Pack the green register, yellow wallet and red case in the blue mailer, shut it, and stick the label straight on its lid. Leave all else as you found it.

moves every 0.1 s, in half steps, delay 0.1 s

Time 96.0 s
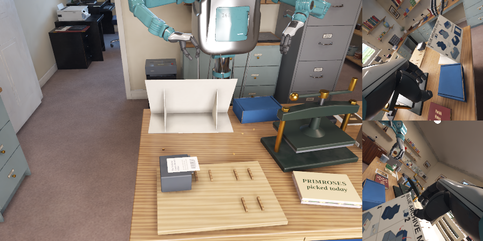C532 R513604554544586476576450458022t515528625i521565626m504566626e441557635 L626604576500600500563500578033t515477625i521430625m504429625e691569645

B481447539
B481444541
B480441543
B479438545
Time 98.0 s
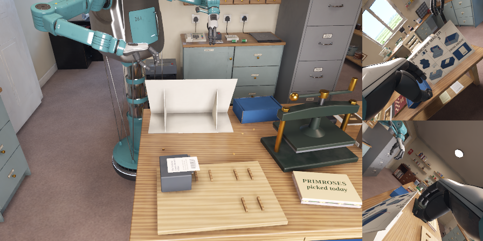C532 R467604524549586511585450518022t515528625i521565626m504566626e360557539 L538604615500600500496500600033t515477625i521430625m504429625e542569710

B481447538
B483450536
B484454534
B485458531
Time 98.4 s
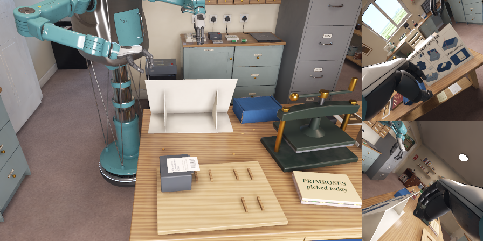C532 R461604516548586516582450528022t515528625i521565626m504566626e354557519 L522604615500600500485500599033t515477625i521430625m504429625e514569709

B486462528
B488466525
B489471521
B491475518
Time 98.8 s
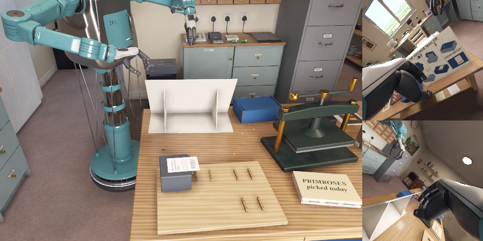C532 R458604511546586520579450534022t515528625i521565626m504566626e351557503 L510604614500600500477500597033t515477625i521430625m504429625e494569707

B493480515
B494485511
B496489508
R501500502 B498494504
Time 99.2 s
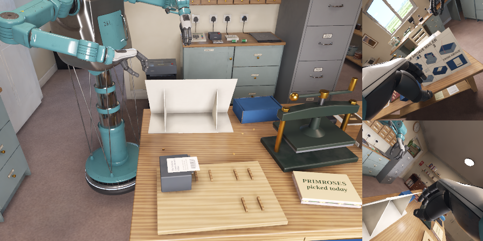C532 R457604508545586522578450537022t515528625i521565626m504566626e350557495 L505604613500600500473500596033t515477625i521430625m504429625e484569705

B499497502
B500496502
B500492504
B500486506
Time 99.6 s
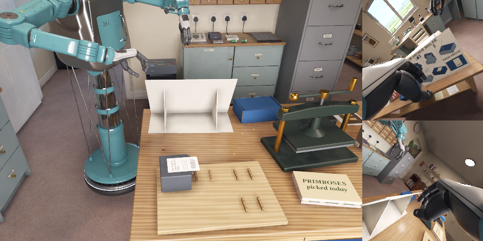C532 R457604507545586522578450538022t515528625i521565626m504566626e350557493 L504604612500600500472500596033t515477625i521430625m504429625e481569705

B501481508
B501476510
B501471511
B501467513
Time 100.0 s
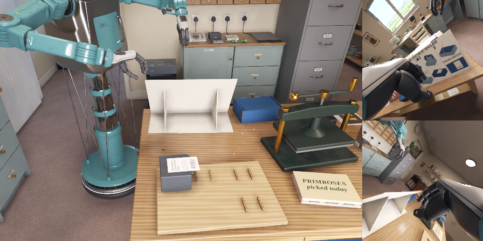C532 R457604501544586524577450540022t515528625i521565626m504566626e350557485 L501604607500600500470500595033t515477625i521430625m504429625e477569700

B502463516
B502459518
B502455519
B502451521
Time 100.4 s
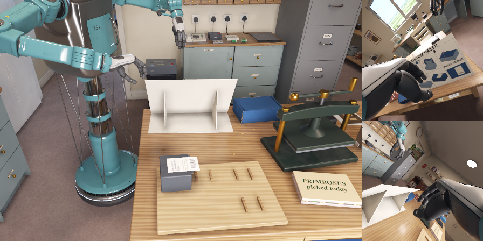C532 R457604489543586526574450544022t515528625i521565626m504566626e351557469 L496604597500600500465500594033t515477625i521430625m504429625e467569689

B503447522
B503444524
B503441525
B503438526
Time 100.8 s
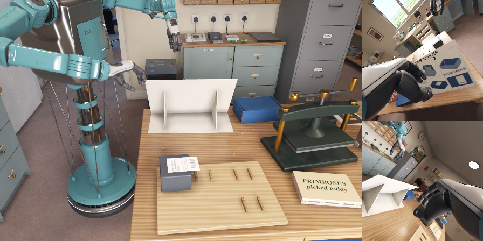C532 R458604472541586529571450549022t515528625i521565626m504566626e353557445 L489604583500600500458500591033t515477625i521430625m504429625e455569673

B504435527
B504433528
B504431529
B504429530
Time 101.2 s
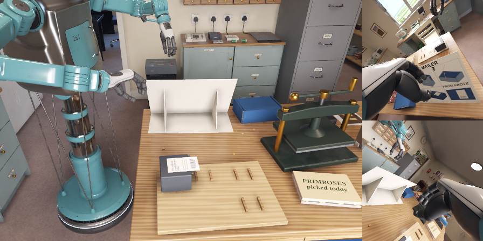C532 R461604452539586532567450555022t515528625i521565626m504566626e359557417 L483604565500600500451500587033t515477625i521430625m504429625e441569652

B504428531
B504427531
B504426531
B505426531
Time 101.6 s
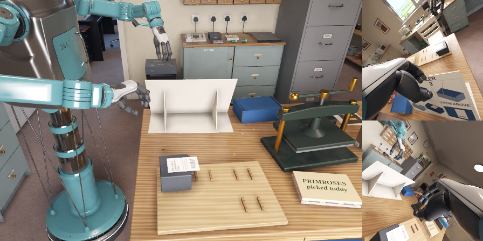C532 R466604430536586536561450561022t515528625i521565626m504566626e368557386 L477604545500600500443500582033t515477625i521430625m504429625e428569628

B505426531
B504426531
B504427531
B504427531
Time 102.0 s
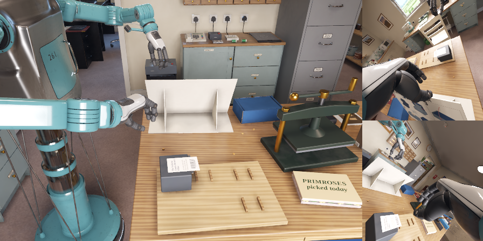C532 R474604408532586539555450566022t515528625i521565626m504566626e380557355 L474604523500600500435500576033t515477625i521430625m504429625e416569602

B504428531
B504430530
B504433529
B504435527
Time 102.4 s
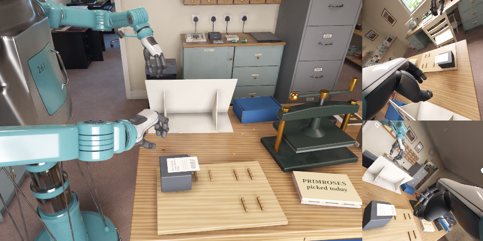C532 R483604388528586542549450571022t515528625i521565626m504566626e394557326 L472604502500600500429500570033t515477625i521430625m504429625e408569575

B504437526
B503439526
B503442525
B503445523
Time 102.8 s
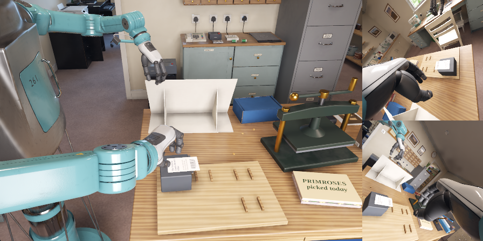C532 R492604371525586544543450575022t515528625i521565626m504566626e410557302 L472604484500600500423500564033t515477625i521430625m504429625e402569551

B503449521
B502453520
B502457518
B502461516
